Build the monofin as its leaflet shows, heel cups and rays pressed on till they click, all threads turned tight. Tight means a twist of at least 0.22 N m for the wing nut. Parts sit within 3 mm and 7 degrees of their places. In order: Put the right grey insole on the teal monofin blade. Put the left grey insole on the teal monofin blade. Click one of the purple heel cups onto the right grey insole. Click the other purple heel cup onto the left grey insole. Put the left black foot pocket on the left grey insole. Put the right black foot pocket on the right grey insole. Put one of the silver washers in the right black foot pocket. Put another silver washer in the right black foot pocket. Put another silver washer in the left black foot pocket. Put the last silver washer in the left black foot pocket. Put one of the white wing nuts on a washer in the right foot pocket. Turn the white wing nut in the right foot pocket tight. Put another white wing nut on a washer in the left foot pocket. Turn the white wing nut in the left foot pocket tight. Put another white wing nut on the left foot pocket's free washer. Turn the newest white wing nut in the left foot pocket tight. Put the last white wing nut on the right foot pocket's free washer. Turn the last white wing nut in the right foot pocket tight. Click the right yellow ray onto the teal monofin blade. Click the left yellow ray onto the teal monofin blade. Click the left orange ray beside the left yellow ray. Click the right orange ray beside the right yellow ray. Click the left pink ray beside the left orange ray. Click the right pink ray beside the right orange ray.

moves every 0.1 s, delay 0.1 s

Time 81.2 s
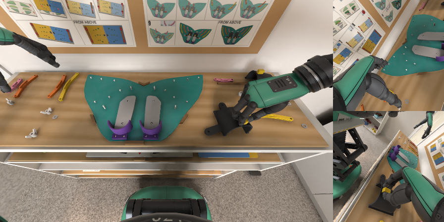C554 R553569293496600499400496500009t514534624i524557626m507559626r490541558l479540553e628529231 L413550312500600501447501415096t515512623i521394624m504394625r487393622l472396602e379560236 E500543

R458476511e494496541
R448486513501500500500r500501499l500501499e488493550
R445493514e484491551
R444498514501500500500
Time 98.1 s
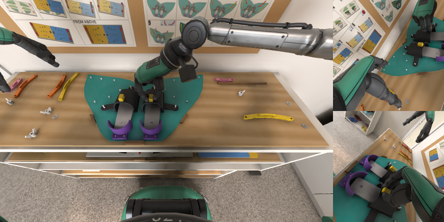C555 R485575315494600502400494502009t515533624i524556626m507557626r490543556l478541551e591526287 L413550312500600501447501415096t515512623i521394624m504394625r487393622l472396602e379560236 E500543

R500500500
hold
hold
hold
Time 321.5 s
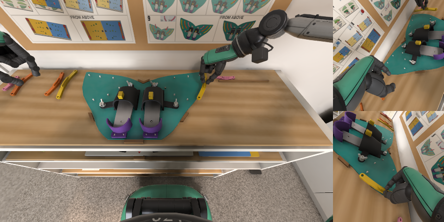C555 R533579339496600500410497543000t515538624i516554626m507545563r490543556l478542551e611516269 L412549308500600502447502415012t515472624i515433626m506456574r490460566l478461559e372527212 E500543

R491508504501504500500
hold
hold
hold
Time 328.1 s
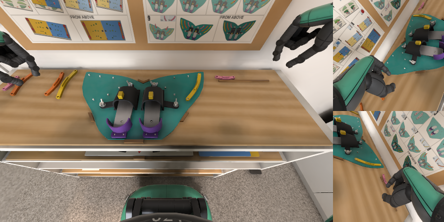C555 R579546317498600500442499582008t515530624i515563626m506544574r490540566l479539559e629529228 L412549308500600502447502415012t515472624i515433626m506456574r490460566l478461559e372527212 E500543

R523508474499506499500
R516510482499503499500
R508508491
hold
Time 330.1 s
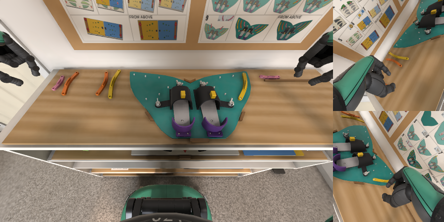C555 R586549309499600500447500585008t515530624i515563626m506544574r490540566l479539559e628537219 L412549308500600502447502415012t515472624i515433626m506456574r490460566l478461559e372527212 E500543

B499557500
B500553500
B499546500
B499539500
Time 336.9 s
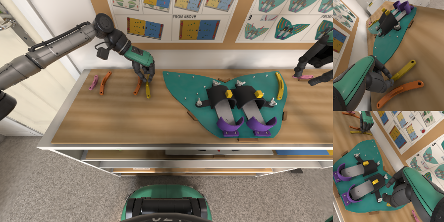C555 R586549309499600500447500585008t515530624i515563626m506544574r490540566l479539559e628537219 L479587349503600501400503499000t515460624i516444625m506456568r490460560l479460554e406544283 E500543

L503484499500499500500
L511480497500496500500m500500497r499499498l500500498
L521482494500491500500
L529487493500485500500
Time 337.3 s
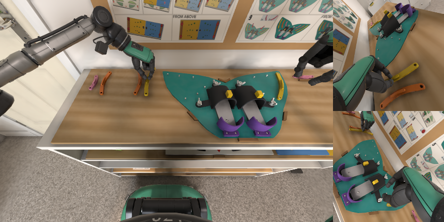C555 R586549309499600500447500585008t515530624i515563626m506544574r490540566l479539559e628537219 L482581348503600501400503495000t514460624i517444625m506456565r490459557l479460552e406542283 E500543

L533493492500482500500t502489497m500499498r500499499l500499499
L535498492500481500500e504493504
L535500492500481500500e506492505
L533502492500482500500e508494505
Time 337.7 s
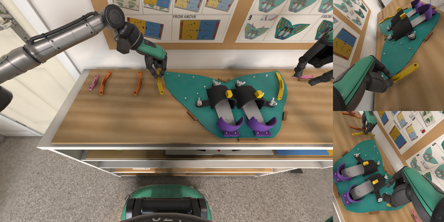C555 R586549309499600499447500585008t515530624i515563626m506544574r490540566l479539559e628537219 L495578345502600501404503471000t514460624i517444625m506455563r490458556l478459551e408539285 E500543

L528505493501485499500e509497505
L521509494501489499500
L513510496500494500500
L506506498
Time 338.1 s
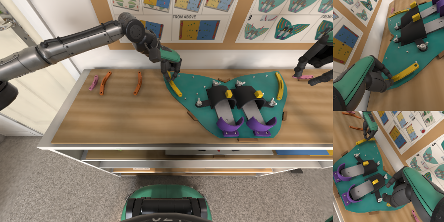C555 R586549309499600500447500585008t515530624i515563626m506544574r490540566l479539559e628537219 L505581343503600502412503453000t514460624i517444625m506455562r490458556l478459551e411539287 E500543

L502502500
hold
hold
L500501500500498499500t503489496r500499499l500499500
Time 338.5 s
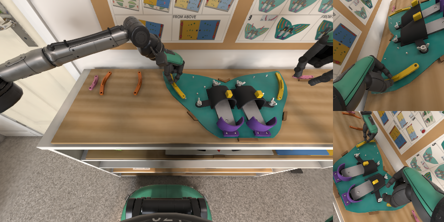C555 R586549309499600500447500585008t515530624i515563626m506544574r490540566l479539559e628537219 L506582343502600502412503453000t514460624i517444625m506455562r490458556l478459551e412539287 E500543

L500503500498493498500
L501505500497490498500
L501505500498493498500
L501506500
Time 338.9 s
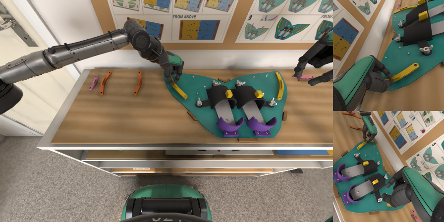C555 R586549309499600500447500585008t515530624i515563626m506544574r490540566l479539559e628537219 L507584343505600500417504444000t515460624i517444625m506455562r490457556l478458551e412540287 E500543

L500506500
L500506500
L500508500
L500500500500500500500
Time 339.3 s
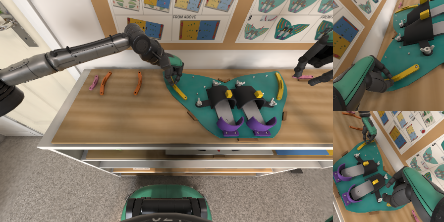C555 R586549309499600500447500585008t515530624i515563626m506544574r490540566l479539559e628537220 L507585343506600500417505444000t515461624i517445625m506455562r490457556l478458551e411541287 E500543

hold
hold
hold
L499500500500500501500
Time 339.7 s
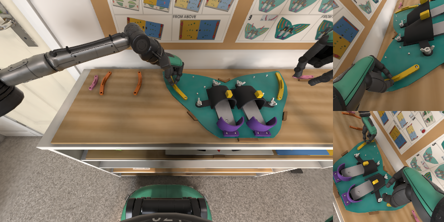C555 R586549309499600500447500585008t515530624i515563626m506544574r490540566l479539559e628537219 L507585343506600500417505444000t515461624i517445625m506455562r490457556l478458551e411541286 E500543

hold
hold
L500499500
L500498500499500500500
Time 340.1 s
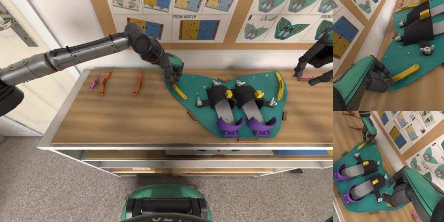C555 R586549309499600500447500585008t515530624i515563626m506544574r490540566l479539559e628537219 L507585343505600500417504444000t515461624i517445625m506455562r490457556l478458551e411540287 E500543

L499498501495500500500
L499499502491499500500t504488496
L500500502492499500500
L500501501
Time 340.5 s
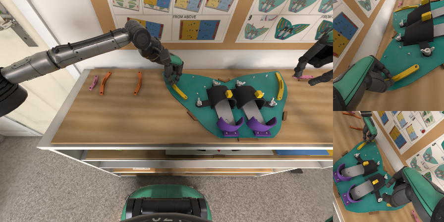C555 R586549309499600500447500585008t515530624i515563626m506544574r490540566l479539559e628537219 L507585343505599491418499443000t516461624i517445625m506455562r490457556l478458551e414541288 E500543

L500503500
L499505500
L500506500
L500507500
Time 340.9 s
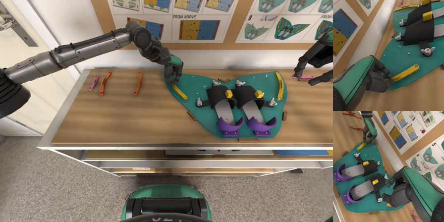C555 R586549309499600500447500585008t515530624i515563626m506544574r490540566l479539559e628537219 L507586343505599491418499443000t516461624i517445625m506455562r490457556l478458551e414541288 E500543

L500509500
L500500500
Li500508497
hold
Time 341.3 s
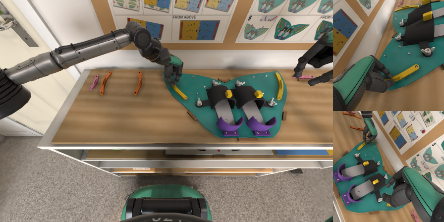C555 R586549309499600499447500585008t515530624i515563626m506544574r490540566l479539559e628537219 L507585343505599490418499443000t516461624i517445625m506455562r490457556l478458551e414541288 E500543

hold
hold
hold
L499498501
L499495501
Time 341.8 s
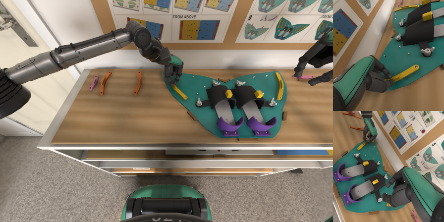C555 R586549309499600500447500585008t515530624i515563626m506544574r490540566l479539559e628537219 L507585343505599490418499443000t516461624i516445625m507455562r490457556l478458551e414541288 E500543

L500493501
L500493500
hold
L500498499
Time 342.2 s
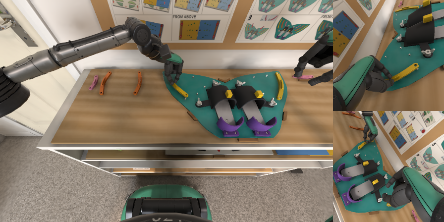C555 R586549309499600500447500585008t515530624i515563626m506544574r490540566l479539559e628537219 L507583343505599490418499443000t516460624i516444625m507455562r490457556l478458551e414540288 E500543

Lt502489496i502511496
L500499500
hold
L501501500501503499500
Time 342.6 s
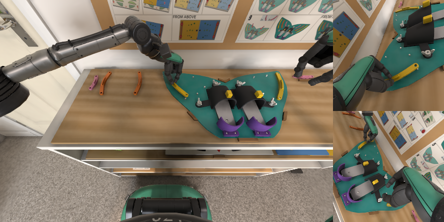C555 R586549309499600500447500585008t515530624i515563626m506544574r490540566l479539559e628537219 L507583343505599490418499443000t516460624i516444625m507455562r490457556l478458551e414540288 E500543

L501502500503505498500
L501504500
L500505499
L500506499
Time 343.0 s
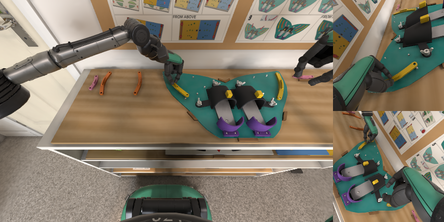C555 R586549309499600500447500585008t515530624i515563626m506544574r490540566l479539559e628537219 L507584343506600493415501447000t516460624i516444625m507455562r490457556l478458551e413542287 E500543

L500506500
L500507500
L500500500500500500500
hold
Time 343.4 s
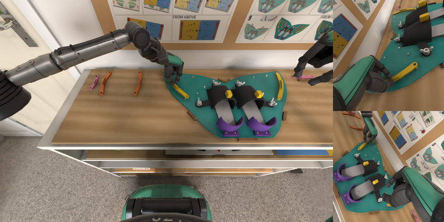C555 R586549309499600500447500585008t515530624i515563626m506544574r490540566l479539559e628537220 L507585343507600493415502447000t516461624i516445625m507455562r490457556l478458551e413542288 E500543

hold
hold
hold
hold
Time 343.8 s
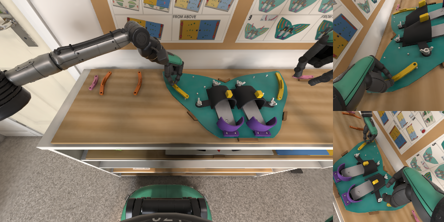C555 R586549309499600500447500585008t515530624i515563626m506544574r490540566l479539559e628537219 L507585343507600493415502447000t516461624i516445625m507455562r490457556l478458551e413542287 E500543

L500500500
L500499500
L500498500
L499497499501502502500
L499496498502504504500
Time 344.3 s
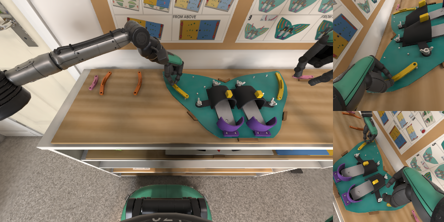C555 R586549309499600500447500585008t515530624i515563626m506544574r490540566l479539559e628537219 L507584343506600493415501447000t516461624i516445625m507455562r490457556l478458551e413542287 E500543

L499497498502504503500
hold
L499502500
L500504500
